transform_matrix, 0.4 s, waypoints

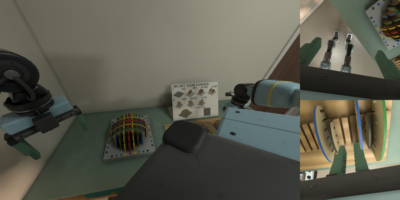R 44 -745 163, 0 1 -100, -56 -83 -1, 16. L 431 -31 359, 0 0 -100, 0 -100 0, 110. Base. Head -49 34. Camera 115 -66 625, 54 -62 -56, -75 -66 0
right matrix: 0.828 -0.561 0.001 0.044 -0.561 -0.828 0.007 -0.745 -0.003 -0.006 -1.000 0.163; gripper: 0.016
left matrix: 1.000 0.001 0.003 0.431 0.001 -1.000 -0.001 -0.031 0.003 0.001 -1.000 0.359; gripper: 0.110
base: 0.000 0.000 0.000
head: -0.851 0.600

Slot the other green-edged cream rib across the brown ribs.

right matrix: 0.783 -0.622 -0.008 -0.005 -0.622 -0.783 0.002 -0.797 -0.008 0.003 -1.000 0.153
left matrix: 1.000 0.001 0.000 0.431 0.001 -1.000 -0.001 -0.031 0.000 0.001 -1.000 0.358
